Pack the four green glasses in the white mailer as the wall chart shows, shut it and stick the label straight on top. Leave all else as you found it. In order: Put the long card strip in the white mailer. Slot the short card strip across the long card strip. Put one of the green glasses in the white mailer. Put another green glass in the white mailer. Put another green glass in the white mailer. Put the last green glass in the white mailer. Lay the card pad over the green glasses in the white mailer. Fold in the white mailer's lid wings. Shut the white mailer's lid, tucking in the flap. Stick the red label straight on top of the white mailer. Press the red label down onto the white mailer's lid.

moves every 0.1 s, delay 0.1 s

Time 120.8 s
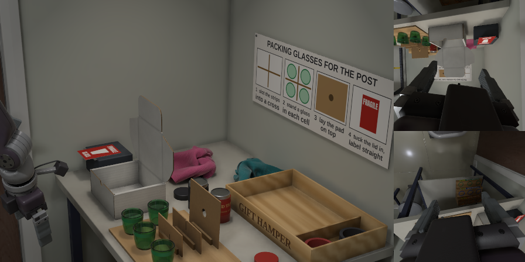C522 R407688557503594533436477573094e374575516 L380666641583547529478480595094e315578597

hold
R500498500 L500498499
R500493500e500493500 L500493499e500493500
R499487499e501486500 L500486500e501486501
R500480499e500481500 L499480500e500481500
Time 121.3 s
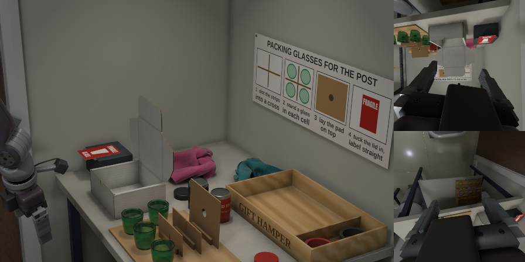C522 R406685557503594533436477573094e374572516 L380663641583547529478480595094e315575596

R500476500e498478498 L499476500e498479497
R500473500e496476498 L500473499e497477495
R499476499e499477499 L500476499e499477498
R500477500e500478500 L500478499e500478501
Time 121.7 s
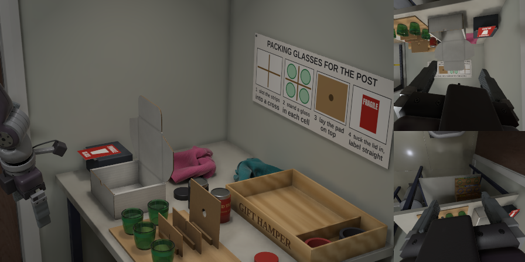C522 R406674556503594533436477573094e373562515 L380652641583547529478480595094e314565595

R500478500e501479501 L500479500e501478501
R500478500e500478500 L500477500e500478500
R500479500e501479500 L499478500e500478501
R499478499e500478500 L499478500e500479501
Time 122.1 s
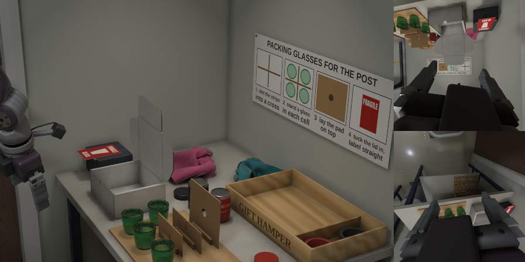C522 R407666557503595533436477573094e373555515 L380643641583547529478480595094e314557595

R499478499e500478500 L500478500e500479501
R500478500e500479500 L500478499e500479500
R500478500e500479500 L500478499e500479500
R500479500e501479501 L500479500e501479502
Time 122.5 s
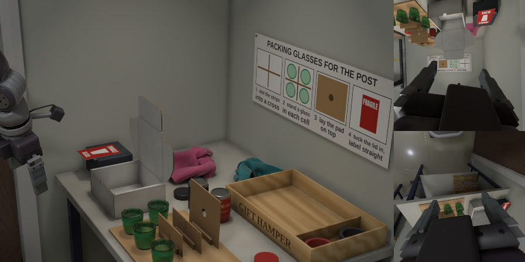C522 R407655557503594533436477573094e373543515 L380633641583547529478480595094e314545595

R500484500e504481503 L500484500e503481505
R500489500e504487503 L500489500e503487506
hold
hold
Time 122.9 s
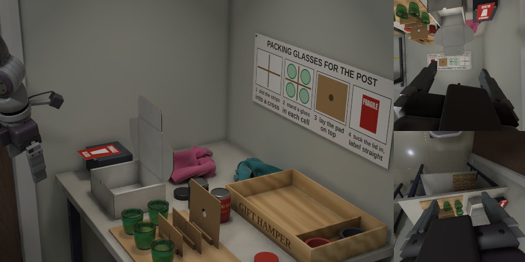C522 R407650557503595533436477573094e375537516 L380628641583547529478480595094e315540597

L499499499
hold
hold
L500500499
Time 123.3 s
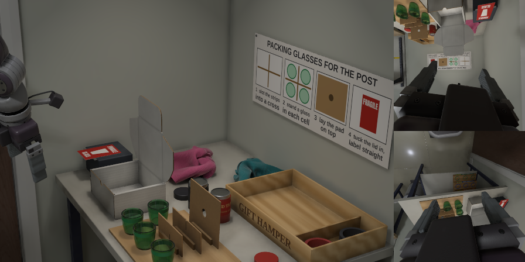C522 R407650557503594533436477573094e374537516 L380628641583547529478480595094e315540597

L501504495500503503500
L502515485502510509500
L502529472504519516500
Re500499500 L498542461507527524500e509506504
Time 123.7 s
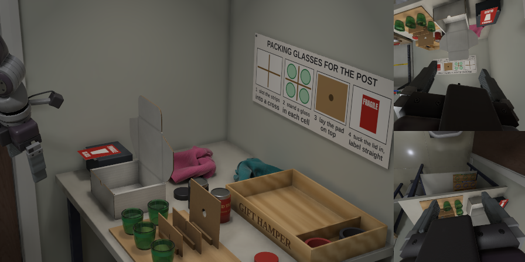C522 R407650557503594533436477573094e374537516 L381635634580558518496475597094e317540598

L489550458511535530500e512508503
L478553462517543534500
L471550475524548535500
L473542493531552532500
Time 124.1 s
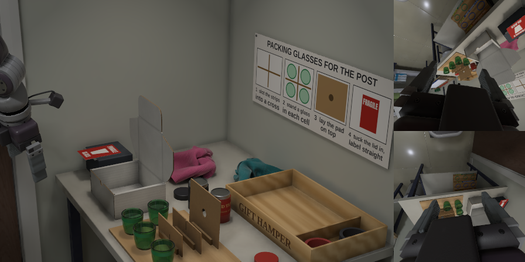C522 R407650557503594533436477573094e374538516 L372658619547588499565466568094e325544600

L481532509535554528500
L497519520538553522500
L516507523538551515500e519514491
Re501498501 L531497519536547509500e521510493
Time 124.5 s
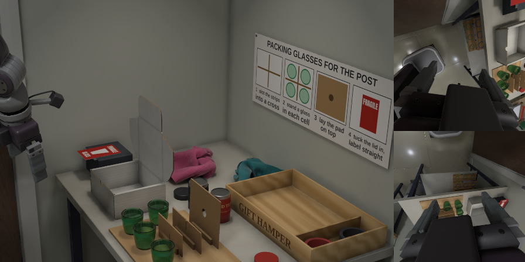C522 R407650557503595533436477573094e374538516 L369668625523595522597478491094e330549598

L542491511531542503500e518510492
Re500499500 L539490502524533499500e511509492
L529491497516522498500e505507493
Re500499500 L516494497509512498500e502504496
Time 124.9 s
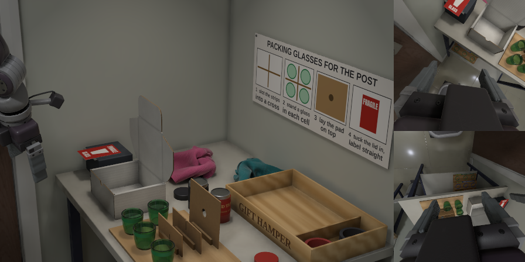C522 R407650557503594533436477573094e375537516 L387665628540581544573500432094e339554594

hold
hold
L499499500
L499499500500500500500
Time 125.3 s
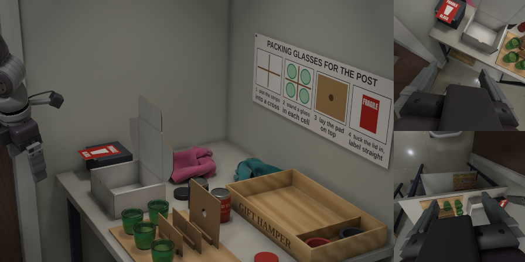C522 R407650557503594533436477573094e375537516 L388664628543579544571502429094e339555594

L499499502500501500463
L499499511501502499500e501501507
L499499521502503498500e502503513
L498500527503504498500e500504517
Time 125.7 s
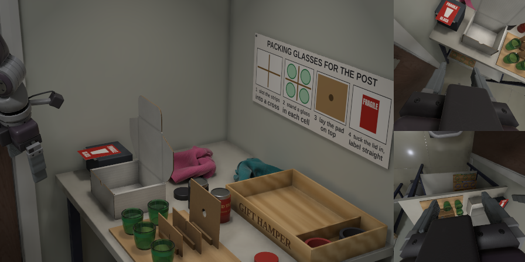C522 R407650556503594533436477573094e375537516 L389664633545577544568502427057e339555597

L496502529502505498500e499505520
L493502530502505498500
L490503530502506498500
L486504527501506498500
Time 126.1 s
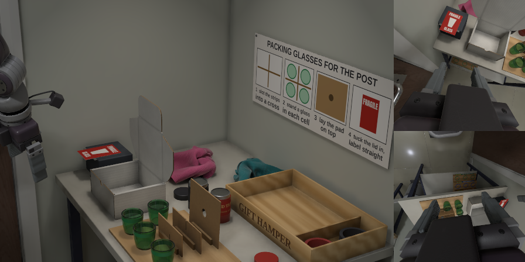C522 R407650557503594533436477573094e375537516 L387665645550575543563502422057e338557604

L483505524500506499500
L481507520499506500500
L480507516499506500500
L481506512499505500500
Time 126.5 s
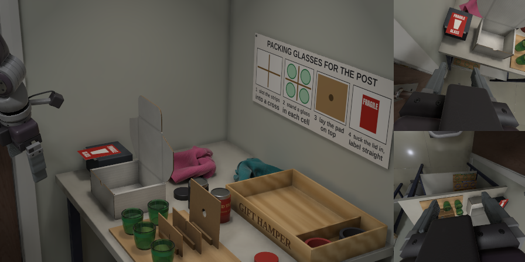C522 R407650557503594533436477573094e375537516 L378669656555575537554501416057e332560617

L483505508499504500500
L490503503
L497500500
hold
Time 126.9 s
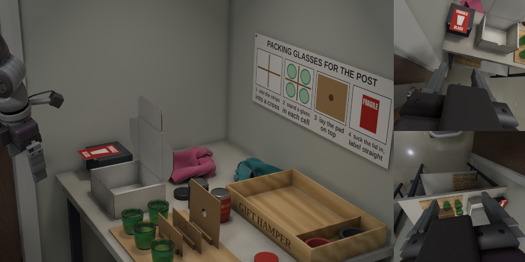C522 R407650557503594533436477573094e375537516 L374670659557575534551500414057e330561621

hold
hold
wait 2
L499498499
hold
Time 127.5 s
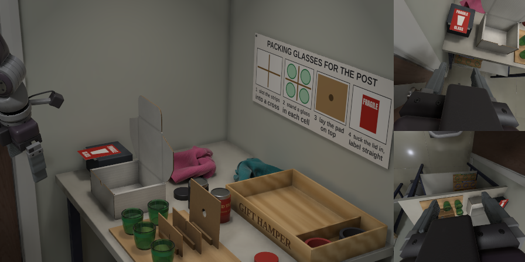C522 R407650557503594533436477573094e375537516 L374670659557575534551500414057e330561621

hold
hold
B504501498
B515502493
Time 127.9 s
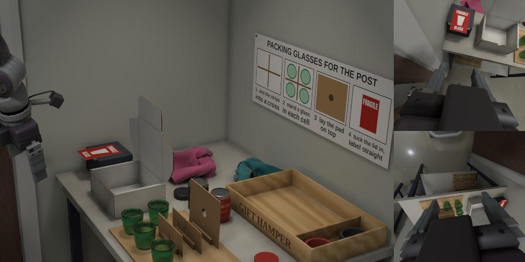C522 R407650557503594533436477573094e375537517 L374670659557575534551500414057e330561621

B529504487
B542506482
B551508478
B555508476
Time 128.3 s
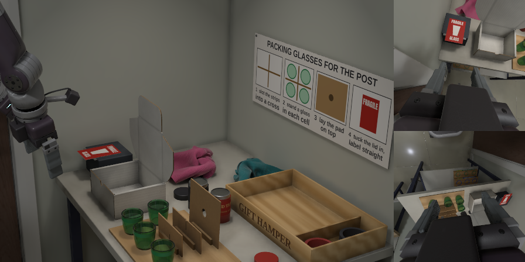C522 R420650564505594533440477577094e387537526 L393670668558575531547500412057e347561633

B553508477
L497498497500500500500 B549507479
B539506483
B527504488
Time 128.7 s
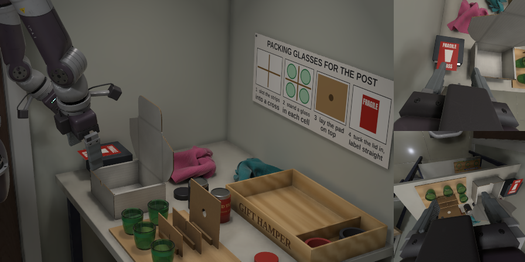C522 R437651573507595532445477580094e398537535 L415670678560576527542500409057e364561643

B512502494
hold
hold
hold
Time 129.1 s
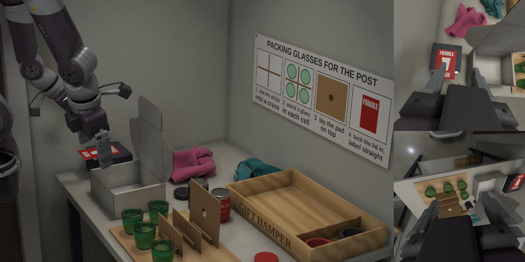C522 R439650574508594532446477581094e403537538 L420670679560575526540500408057e371560647

hold
hold
hold
hold
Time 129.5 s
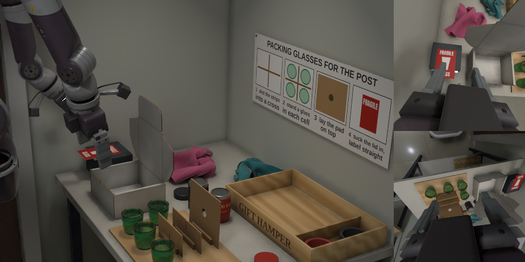C522 R440650574507595532446477581094e403537538 L421670680560575526540500408057e372561648

hold
R507505501500493499460
R518513505500484497460
R530521509501475495460
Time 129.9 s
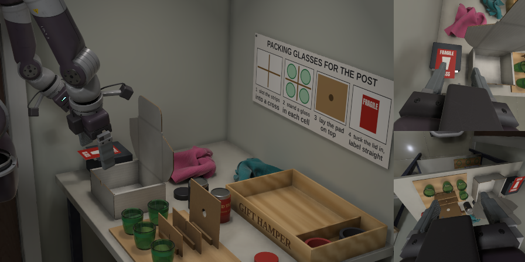C522 R444653575506594532436478574059e409539540 L420670679560575526540500408057e372561648

R538526513501468494463
R543529514501463493500
R544531513501462493500
R545533513501461492500
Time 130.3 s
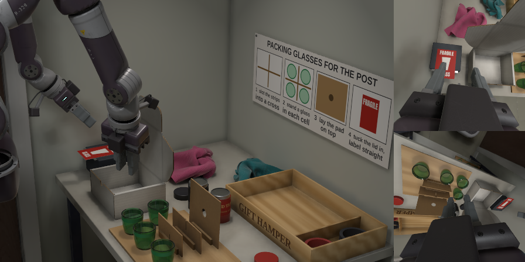C522 R462666581496594534406485530022e431553548 L420670680560575526540500408057e372561648

R545534513501462492500
R543536513501466493500
R539539513501470493500
R535539512501475494500
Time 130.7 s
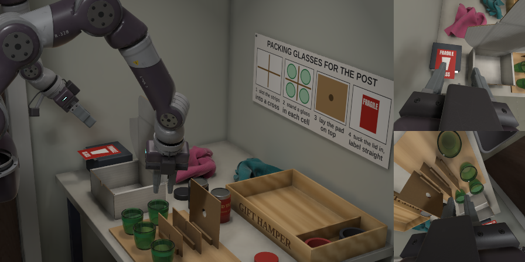C522 R481683587488595530403494478022e450572554 L420670680560575526540500408057e372561647

R530537510501479495500
R523529507501484496500
R516521505501489497500
R508510502
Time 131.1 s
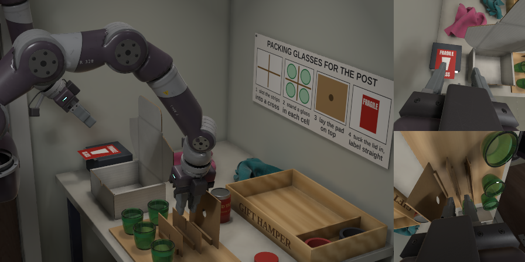C522 R492696590484595527411498454022e458589557 L420670680560575526540500408057e372561647

R502502501501499498500
R500499500
hold
hold
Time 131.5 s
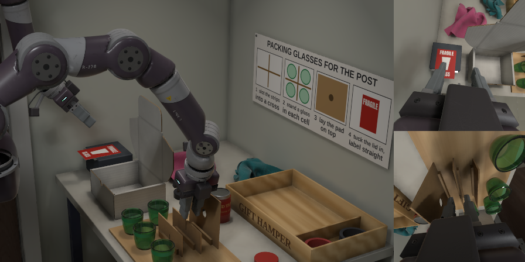C522 R492697590486595528411500454022e458590557 L420670680560575526540500408057e372561647

hold
hold
R499498499
hold
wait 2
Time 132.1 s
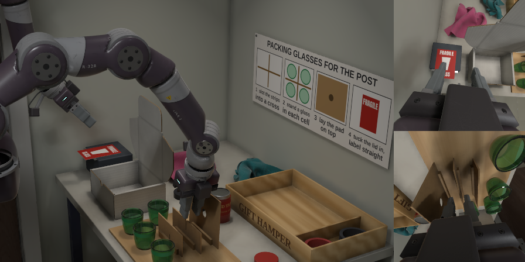C522 R493697590486595528411500454022e458589557 L420670680560575526540500408057e372561647

R501509494
R503519488499500500500
R502522489
R501519495
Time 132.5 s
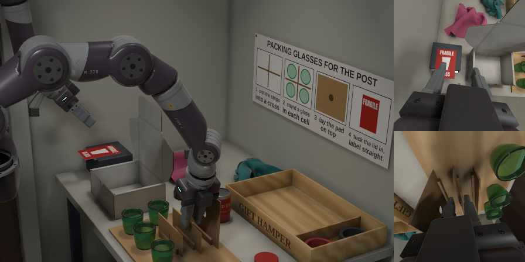C522 R493704587485595527411500454022e461595556 L420670680560575526540500408057e372561647

R500511498
hold
hold
R499498500500500500478
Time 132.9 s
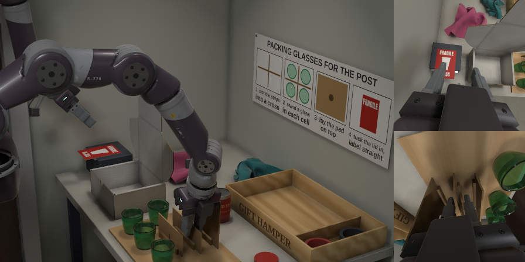C522 R494707586486595527411500454022e461597556 L420670680560575526540500408057e372561647

R499499500
hold
hold
hold
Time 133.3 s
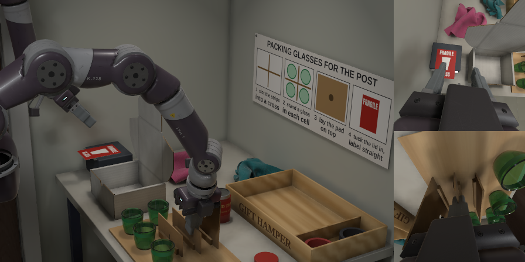C522 R494707586486595527411500454002e461597556 L420670680560575526540500408057e372561647

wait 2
R498488499
R498475499500500500500
R497463499
R493457502
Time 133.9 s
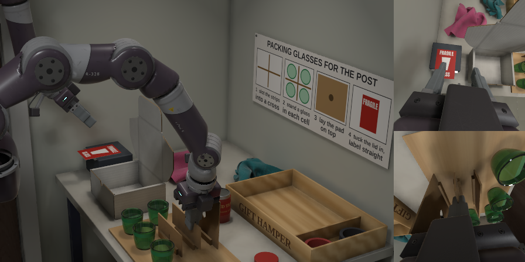C522 R493700586486595527411500454002e459589555 L420670680560575526540500408057e372561647

R481462516
R467474531
R460485540
R459493544
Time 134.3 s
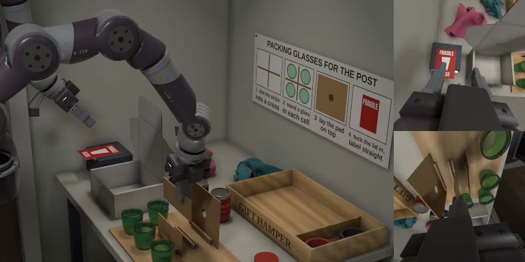C522 R484686596486595527411500454002e450577562 L420670679560575526540500408057e372561647

R461497547
R463499548
R465500550
R468501552
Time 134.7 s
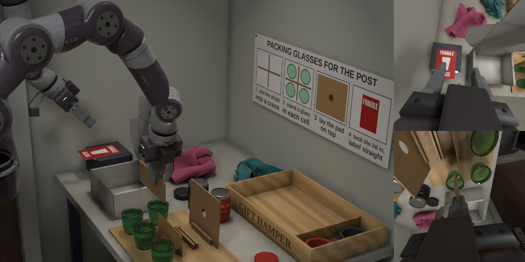C522 R467685617486595526411500454002e440576575 L420670680560575526540500408057e372561647

R470501552
R472502549
R478501539
R485500527
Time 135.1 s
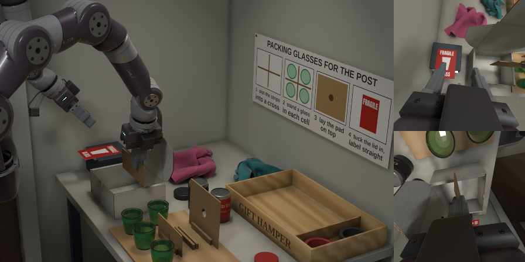C522 R455686639485595526411499453002e433581587 L420670680560575526540500408057e372561647

R493500513
hold
hold
hold
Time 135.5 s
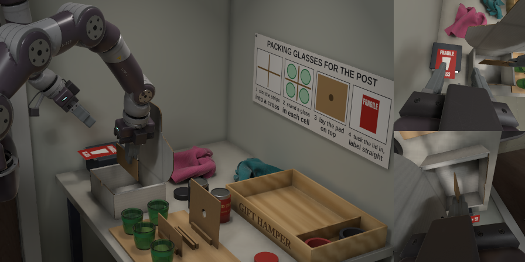C522 R452686644485595527411500454002e432582588 L420670680560575526540500408057e372561647

hold
R499499499
hold
R499499498
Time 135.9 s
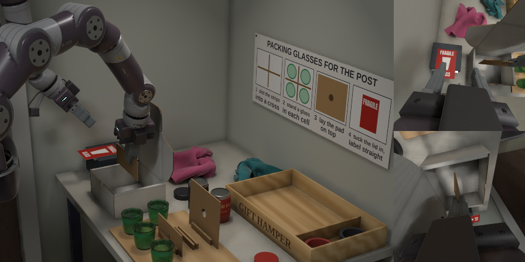C522 R452686644485595527411500454002e432582588 L420670680560575526540500408057e372561647

hold
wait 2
R500511497
R500523497501500499500
R500530498
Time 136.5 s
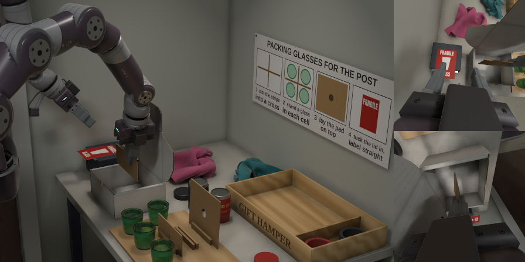C522 R452688644485595527412499453002e432583589 L420670680560575526540500408057e372561647

R500533498
R500531498
R499526498
R499518498
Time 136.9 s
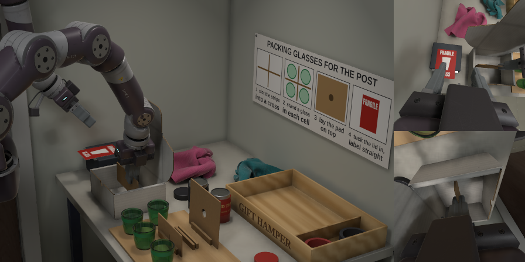C522 R452703644486595527411500453002e435596592 L420670680560575526540500408057e372561647

R500511499
R500505499
R499501499500500500510
R499500499500500500506
